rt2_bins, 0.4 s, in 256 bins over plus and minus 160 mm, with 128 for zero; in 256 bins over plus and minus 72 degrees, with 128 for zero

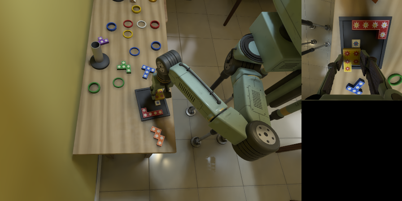R 556 37 51, 0 0 -100, 99 14 0, 47. Base. Camera 699 395 809, -12 -39 -91, -99 9 9

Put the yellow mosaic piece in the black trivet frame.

0 128 128 121 128 128 128 177 128 128 128
